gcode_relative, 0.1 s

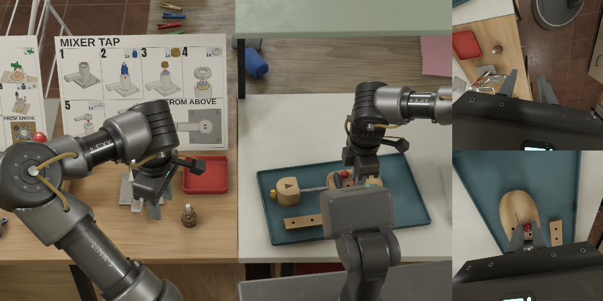R 570 -157 59, 0 0 -100, -100 -4 0, 17. L 418 300 242, -1 -1 -100, -88 47 0, 42. Base. Camera -462 226 1409, 65 -5 -76, -10 -99 -3

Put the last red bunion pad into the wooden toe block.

T1 G91 G1 X0.0 Y0.1 Z-0.4 A0.0 B0.0 C0.0 S0.0
